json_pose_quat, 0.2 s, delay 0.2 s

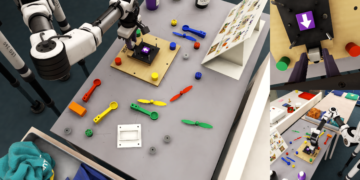R 540 133 63, 0 0 -100, 0 -100 0, 31. Base. Camera 939 -442 896, -29 40 -87, 87 48 -7
{"arm": {"position": [0.540, 0.133, 0.063], "rotation": [0.001, 1.000, 0.000, 0.001], "gripper": 0.031}, "base": [0.000, 0.000, 0.000]}

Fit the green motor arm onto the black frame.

{"arm": {"position": [0.561, 0.098, 0.111], "rotation": [0.000, 1.000, 0.007, 0.001], "gripper": 0.027}}
